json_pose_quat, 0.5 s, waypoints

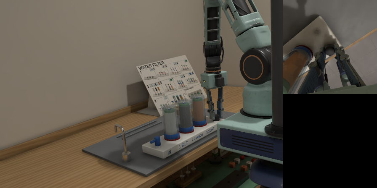R 344 -199 936, 0 0 -100, -36 -93 0, 26. Base. Camera -392 891 1353, 72 -66 -22, -69 -72 -11
{"arm": {"position": [0.344, -0.199, 0.936], "rotation": [0.001, 0.983, -0.182, 0.000], "gripper": 0.026}, "base": [0.000, 0.000, 0.000]}

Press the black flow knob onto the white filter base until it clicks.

{"arm": {"position": [0.344, -0.199, 0.937], "gripper": 0.041}}
